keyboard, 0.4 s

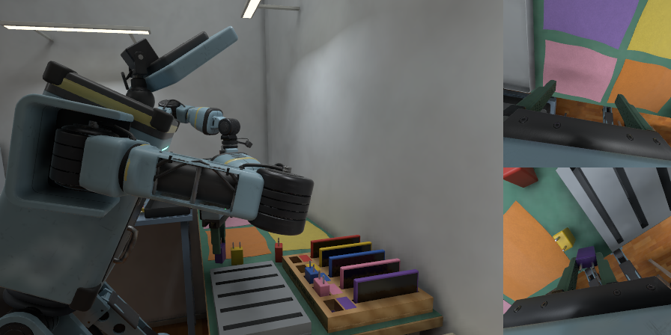R -99 311 722, 0 100 1, -20 1 -98, 33. L -91 193 1152, 0 100 0, 20 0 -98, 110. Base. Camera 1176, 0 13 99, 100 3 0

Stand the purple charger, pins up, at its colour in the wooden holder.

R> d5 r48 s3 x4
